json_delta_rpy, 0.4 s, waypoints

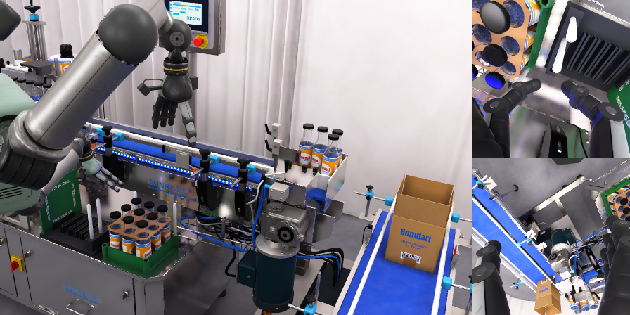R 445 -191 730, 0 1 -100, 0 100 1, 126, tips 0 -75 145, 23 74 147, 0 74 147, -23 74 147. L 449 474 259, 21 -4 -98, -66 73 -17, 25, tips 0 22 144, 23 -103 129, 0 -20 146, -23 -101 131. Base. Camera -91 -1161 1146, 55 73 -40, 81 -59 4

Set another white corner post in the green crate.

{"right": {"position": {"x": 0.2, "y": 0.1, "z": -0.1}}, "left": {"position": {"x": -2.1, "y": -1.8, "z": -43.8}, "rotation": {"roll": -0.6, "pitch": 1.2, "yaw": 0.8}, "grip": 0.19, "thumb": {"thumb_x": 0.0, "thumb_y": 0.4, "thumb_z": -0.1}, "index": {"index_x": 0.0, "index_y": 0.6, "index_z": 0.6}, "middle": {"middle_x": 0.0, "middle_y": -0.1, "middle_z": -0.1}, "ring": {"ring_x": 0.0, "ring_y": -2.3, "ring_z": -2.2}}, "base": {"forward": -0.1, "left": 0.1, "turn_left": 0.0}}
